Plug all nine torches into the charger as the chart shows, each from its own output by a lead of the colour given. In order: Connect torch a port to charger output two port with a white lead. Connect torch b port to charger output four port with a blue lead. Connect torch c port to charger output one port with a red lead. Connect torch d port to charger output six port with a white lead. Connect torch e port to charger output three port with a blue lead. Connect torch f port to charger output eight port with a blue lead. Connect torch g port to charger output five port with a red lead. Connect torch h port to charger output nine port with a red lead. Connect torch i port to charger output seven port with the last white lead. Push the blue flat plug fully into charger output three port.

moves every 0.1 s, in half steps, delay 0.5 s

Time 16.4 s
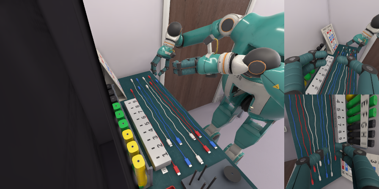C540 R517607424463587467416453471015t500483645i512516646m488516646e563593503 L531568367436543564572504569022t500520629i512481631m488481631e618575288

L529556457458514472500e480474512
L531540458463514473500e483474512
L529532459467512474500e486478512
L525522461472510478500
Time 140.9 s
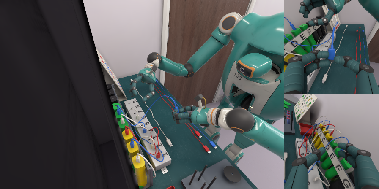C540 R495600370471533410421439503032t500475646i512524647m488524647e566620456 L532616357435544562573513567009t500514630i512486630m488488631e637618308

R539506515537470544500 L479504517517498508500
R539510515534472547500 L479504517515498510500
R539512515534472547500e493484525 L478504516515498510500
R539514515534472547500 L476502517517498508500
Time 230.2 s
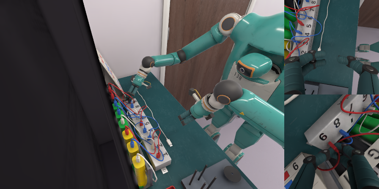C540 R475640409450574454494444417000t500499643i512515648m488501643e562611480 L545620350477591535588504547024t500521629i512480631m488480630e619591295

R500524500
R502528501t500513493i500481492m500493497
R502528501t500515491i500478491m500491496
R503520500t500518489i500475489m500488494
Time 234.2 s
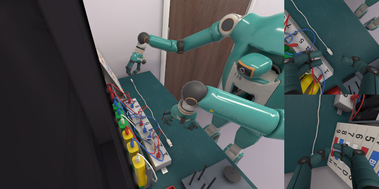C540 R477629460468593482423463447011t500486645i512514646m488514646e561599496 L532626346498597523591511459044t500531629i512470631m488470630e603577308

R499532517505506491500 L494566498483546505500
R499518507 L497570500486542504500
L499566502488536506500
L500552500489526504500
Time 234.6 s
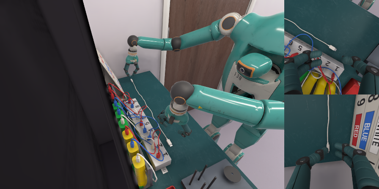C540 R475642477492600497408491462016t500483646i512516647m488516647e553592490 L528631344502599513570508429044t500531629i512470631m488470630e598574315

L502532501493518502500e498506509
L500516500e499498502
R500500500
L500500500500500500500
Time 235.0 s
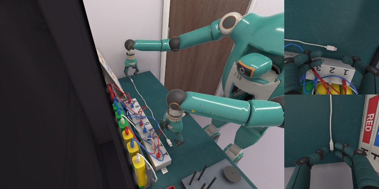C540 R475646479496600499407496464016t500483646i512516647m488516647e552592488 L527645344501600503543502410044t500531629i512470631m488470630e597579320

L500498500
L500504500
L503520502
L503536505
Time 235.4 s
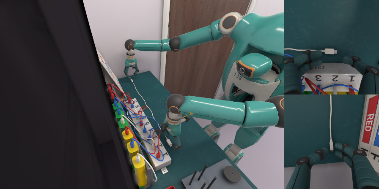C540 R475646479496600499407496464016t500483646i512516647m488516647e552592488 L527650344500600500536500407044t500531629i512470631m488470630e597579322

L502534504
L502522501t500494500i500504500m500504500
L500512500t500493500i500505500m500505500
Li500505500
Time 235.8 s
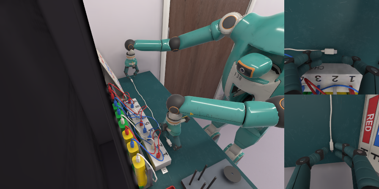C540 R475646479496600499407495464016t500483646i512516647m488516647e552592488 L527651344500600499535499406044t500531629i512470631m488470630e597580322

L500502500t500501500i500501500m500500501
Lt500500499i500502499m500501500
Lt500499500i500502500m500503500
Lt500499499i500503499m500503499
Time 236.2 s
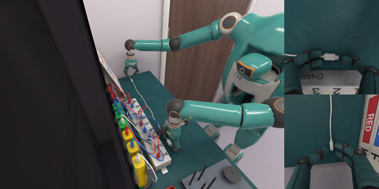C540 R475646479496600499407495464016t500483646i512516647m488516647e552592488 L528657344500600500535500406037t500527629i512473631m488473630e597583324

Lt500495498i500506498m500506498
Lt500491496i500508497m500508497
hold
L506500502i500505499
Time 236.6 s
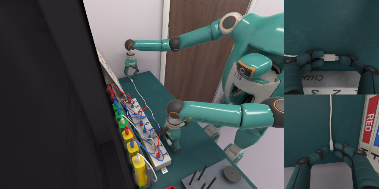C540 R475646479496600499407495464016t500483646i512516647m488516647e552592488 L528657344500600499535500406033t500526629i512476630m488475631e597583324

L512498507t500495498i500499502m500506499
L524498511500498500500t500497499i500498502m500505499
L530500516500496500500t500498499i500499501m500503499
L526504513t500499500i500501499m500501500
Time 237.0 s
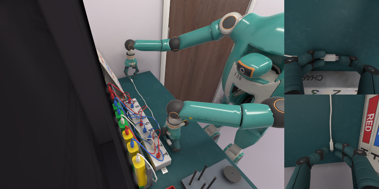C540 R475646479496600499407495464016t500483646i512516647m488516647e552592488 L528657345500600500535500406027t500524629i512483628m488476630e597583324

L518504509501498498500t500501500m500499500
L510504503t500502500i500499499m500497501
Lt500504500i500497499m500496500
Lt500505500i500495500m500495501
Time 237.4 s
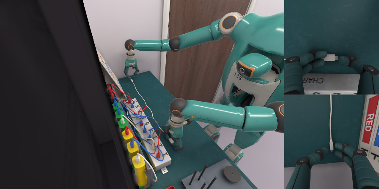C540 R475646479496600499407495464016t500483646i512516647m488516647e552592488 L532657347499600499537500407028t500524629i512482630m488476631e600585319

L500498500i500490501m500494500
L499490502t500503500i500491502m500494500
L499480502500498500500t500492500i500503502m500504500
L500472500500488500500i500503501m500511500
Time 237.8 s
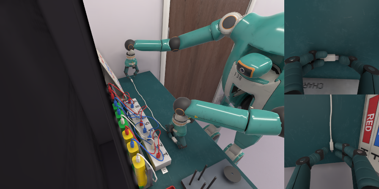C540 R475646479496600499407496464016t500483646i512516647m488516647e552592488 L535657348500600500538500407032t500526629i512481628m488474630e601586317

L501468498500478500500t500493500i500504501
L501474498500464500500i500504500m500505500
L500484500500450500500m500503500
L500492500500442500500i500503500m500502500
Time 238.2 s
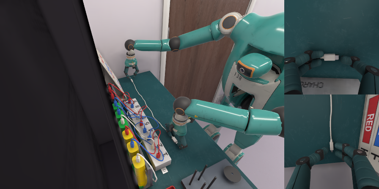C540 R475646479496600499407495464016t500483646i512516647m488516647e552592488 L535655348500600500538500408039t500528629i512474630m488469630e601585317

L500496500501438498500t500502500i500501500m500501500
L501498498501436498500t500498499i500503499m500504499
L500500497500436500500t500499500i500501500m500501500
L501502498500436500500t500495498i500504499m500504499e503504500
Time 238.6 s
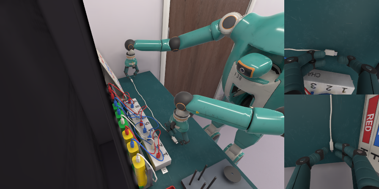C540 R475646479496600499407495464016t500483646i512516647m488516647e552592488 L535650348500600499562500421025t500521629i512480630m488479631e601584315

L501504498500436500500t500500501i500499501m500499501
L500504497502436501500
L500504500502436501500
L500502500500440500500i500499500m500499500
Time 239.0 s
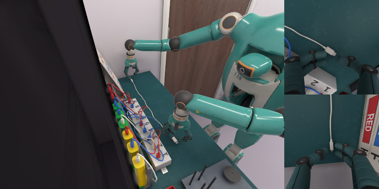C540 R475646479496600499407495464016t500483646i512516647m488516647e552592488 L535649347500600500591499459021t500520629i512482630m488482630e602586316

L500504500500448500500
L500504500500462500500
L500502500500478500500
L500500500500490500500
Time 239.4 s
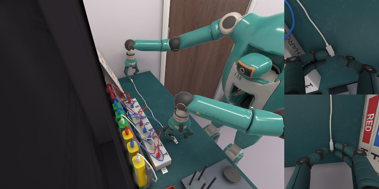C540 R475646479496600499407495464016t500483646i512516647m488516647e552592488 L535650347500600500600500507021t500520630i512482631m488482631e602587317

hold
hold
R499518502 L500514500500492500500
R497532500500498500500 L500528500500486500500
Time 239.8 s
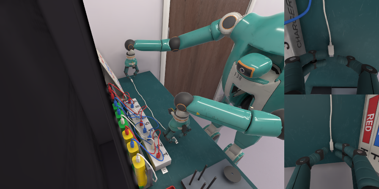C540 R475646479496600499407495464016t500483646i512516647m488516647e552592488 L535650347500600500593500536022t500520630i512481631m488481631e603589318

R498532499 L500530500
R498522499 L500522500
R500516500 L500518500
R500510500t500504500i500496500m500495500 L500514500t500495500i500504500m500504500
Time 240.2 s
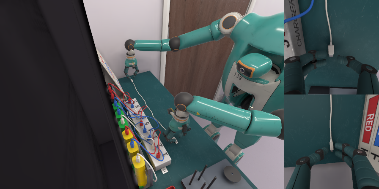C540 R475648479496600499407495464016t500483646i512516647m488516647e552592488 L535651347500600500592500540022t500520630i512481631m488481631e603590318

Rt500505500i500495500 L500510500500498500500t500494500i500505500m500505500
R500506500i500495500m500495500 Li500505500m500505500
Rt500505500i500495500m500494500 Lt500496500i500505500m500505500
Rt500501499i500499499m500499499 Lt500502500i500499500m500505500
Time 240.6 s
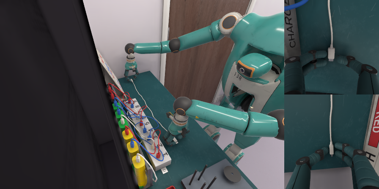C540 R475653479496600499407495463016t500483645i512516647m488516647e552594486 L535657347500600500590500543022t500520630i512481631m488481631e603592320

Rt500512495i500491496m500491496 Lt500501499i500501499m500501499
Rt500523487i500482491m500483491 Lt500498498i500504498m500502498
Rt500530482i500477488m500477488 L498502499t500493496i500507497m500504497
Lt500491495i500508497m500506497
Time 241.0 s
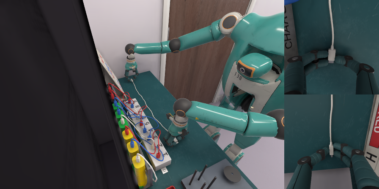C540 R475653479496600499407496463008t500486646i512512647m488512647e552594486 L535658347500600500590500544012t500515630i512485631m488486631e603592320

Rt500527484 Li500507497
R500502500 Lt500492496i500508497m500507497
R500490500 L500494500t500491496
R498476499499500502500 L500488500
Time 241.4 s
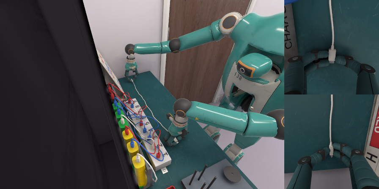C540 R475654479496600499407496463005t500489644i512511646m488510646e552594486 L535658347501600500590500544011t500515629i512486630m488488630e603592320

R499456494495502503500 L499476502
R501446488489506507500 L500468500
R502446478481510511500 L500462500
R502452468475514516500 L502460501
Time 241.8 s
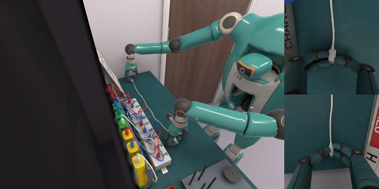C540 R475653479496600499407496463004t500489644i512511646m488510646e552594486 L535658347501600500590500544010t500515629i512487630m488489630e603592320

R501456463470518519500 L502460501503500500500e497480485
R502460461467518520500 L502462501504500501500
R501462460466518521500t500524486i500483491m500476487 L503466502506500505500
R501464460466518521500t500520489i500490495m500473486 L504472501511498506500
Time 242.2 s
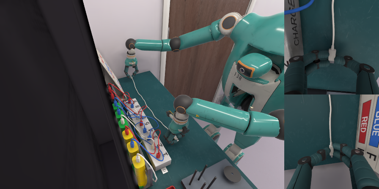C540 R475641475488599489406485470004t500489644i512511646m488510646e554594491 L535650347500600500590500544010t500515629i512487631m488489630e603590318

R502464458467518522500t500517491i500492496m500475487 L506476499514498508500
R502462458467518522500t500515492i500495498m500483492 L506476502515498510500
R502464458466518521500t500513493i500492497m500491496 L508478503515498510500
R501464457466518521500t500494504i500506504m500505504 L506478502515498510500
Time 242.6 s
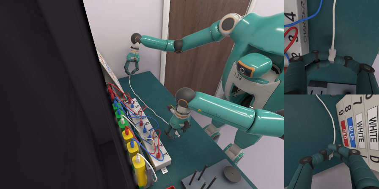C540 R474633467471591470407466487000t500494642i512499641m488511647e562600494 L535643347498600503590500544010t500515629i512487631m488489630e603587314

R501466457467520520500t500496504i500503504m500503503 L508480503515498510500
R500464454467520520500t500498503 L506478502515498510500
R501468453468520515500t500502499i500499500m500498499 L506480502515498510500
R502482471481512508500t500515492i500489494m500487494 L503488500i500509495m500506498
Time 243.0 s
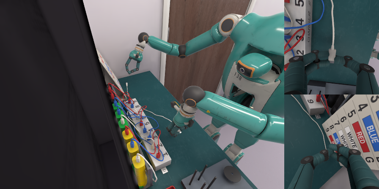C540 R474624457452575455414451510000t500497641i512501642m488501643e570610493 L536637348491599513589502546010t500515629i512487631m488489630e608589308

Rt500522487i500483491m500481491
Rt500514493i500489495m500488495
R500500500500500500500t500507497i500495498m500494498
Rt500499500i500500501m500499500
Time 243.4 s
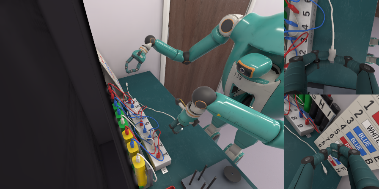C540 R474615447435554447425445536000t500494645i512504646m488504646e577620485 L537632349484596524588503548010t500515629i512487631m488489630e613592304

R500500500t500498501i500502501m500501501
R499506504504498498500t500496501i500504501m500503501
R497510510508496493500t500492501i500509501m500509501 L500500500
R495518519516492487500t500488501i500512501m500513501
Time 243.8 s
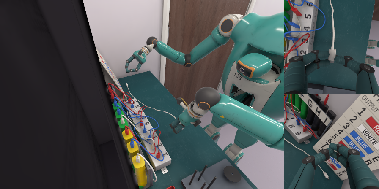C540 R474615446433552447426445539000t500497643i512502645m488502645e577621484 L537632349483595525588503548010t500515629i512487630m488489630e613592303

R493528528525488481500i500510500m500512500
R491536534533486478500t500494500i500506500
R490540535535484474500m500503500
R489542537537482473500
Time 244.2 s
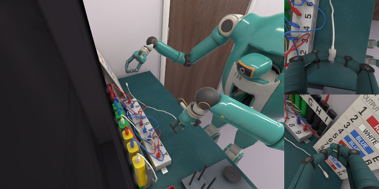C540 R474616447435555448425445536000t500492645i512506646m488505647e576620485 L537632349483595525588503548010t500515629i512487631m488489630e613592303

R490542535535482474500
R487542533535484474500
R485544529537484473500
R481544524537484473500
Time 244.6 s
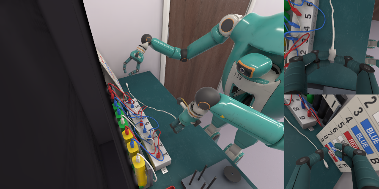C540 R472624454451576456413453516016t500483645i512516646m488516647e568610491 L537632349483595525588503548010t500515629i512487631m488489630e613592303

R480546520535484474500
R479542517532486479500
R484540513526488483500
R491532508517492488500
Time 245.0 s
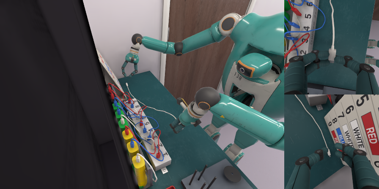C540 R470634462474593474405471493016t500482645i512516647m488516647e557599489 L538632349483595525588503548010t500515629i512487631m488489630e613592303

R495522503509496495500
R499512502
R500506500
R500502500500500500500
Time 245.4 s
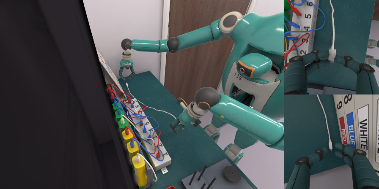C540 R467644466493600495403492478016t500482645i512516647m488516647e545588478 L537632349483595525588503548010t500515629i512487631m488489630e613592303

hold
hold
R500514497
R500530497500498500500
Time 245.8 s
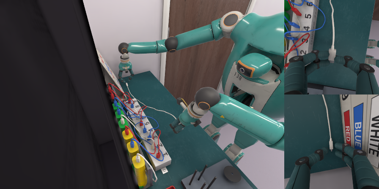C540 R466647467495600499403495476016t500482645i512516647m488516647e543587474 L537632349483595525588503548010t500515629i512487631m488489630e613592303

R501532498
R500522500
R500516500
R500510500t500502500i500498500m500497499
R500508500t500504500i500495500m500494499
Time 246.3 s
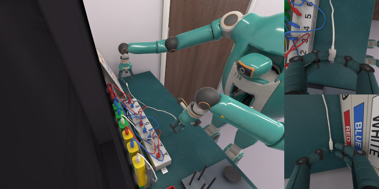C540 R466649467496600499403495475016t500482645i512516647m488516647e543587473 L538632349483595525588503548010t500515629i512487631m488489630e613592303

Rm500494500
Ri500495500
Rt500504500i500495500m500495500
Rt500502501i500495500m500494500
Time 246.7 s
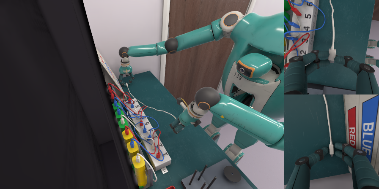C540 R466653467496600499403495475016t500482645i512516647m488516647e543588472 L538632349483595525588503548010t500515629i512487631m488489630e613592303

Rt500503499i500498499m500497499
Rt500515493i500489494m500489494
R500510500t500526486i500481490m500481490
Rt500529483i500478488m500478488
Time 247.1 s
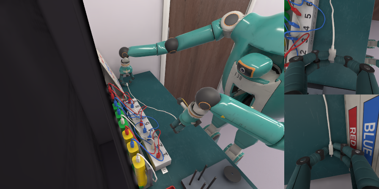C540 R467653467496600499403496475008t500485645i512510647m488510647e543588471 L538632349483595525588503548010t500515629i512487631m488489630e613592303

Ri500479489
R498496499 L498494499
R498480499t500527485i500478489 L500490500
R500460497495502503500 L500480500
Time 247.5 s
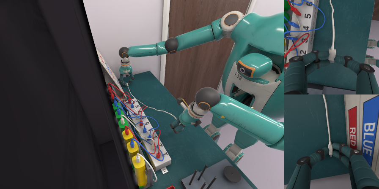C540 R467654467496600499403496475005t500486644i512509646m488508646e543588472 L538632349483595525588503548010t500515629i512487631m488489630e613592303

R505446491488506509500 L500474500
R505444484482510514500 L502468501
R506448477474512517500 L502464501
R506452469468514521500 L500462500
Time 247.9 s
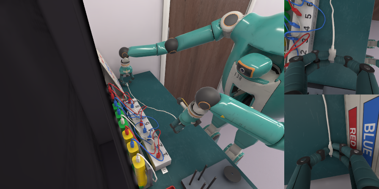C540 R466652466496600499403495475004t500487644i512509646m488508646e543588472 L537631349483595525588503548010t500515629i512487631m488489630e613592303

R508456468466516524500 L500464500502500501500
R509460466465518526500 L502472501503500502500
R507462465463518524500 L503478500508500503500
R507462465463516524500 L503488500511498506500
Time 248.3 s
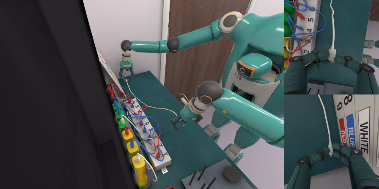C540 R467640463485598486403483483004t500487644i512509646m488508646e549592482 L538624349483595525588503548010t500515629i512487630m488489630e611589303

R507462465465516526500 L504496501512498507500
R509460466465518526500 L504498501514498508500
R507460465465518526500 L504500501514498511500
R507464462466518521500 L504500501515498510500
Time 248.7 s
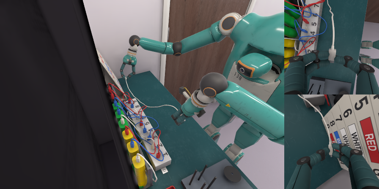C540 R468629454461584463408460506004t500487644i512509646m488508646e559602488 L538617349481594529588503548010t500515629i512487630m488489630e611587301

R508464458465520518500 L504500501514498508500
R510464452465522516500 L504500501514498508500
R509466446463524512500 L506500502515498510500
R510468442464528507500 L504500501514498511500
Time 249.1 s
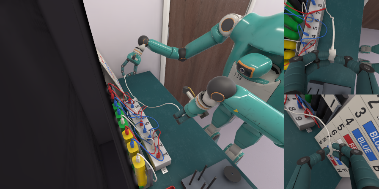C540 R469621447442566451419449527004t500487644i512509646m488508646e569614487 L538616349474589537586504550010t500515629i512487631m488489630e616592299

R510468439465528503500e528538410 L504500501513498510500
R512466436463528502500 L504500501514498508500
R511466437463528504500 L504500501515498510500
R504470440465528506500 L504498501515498510500
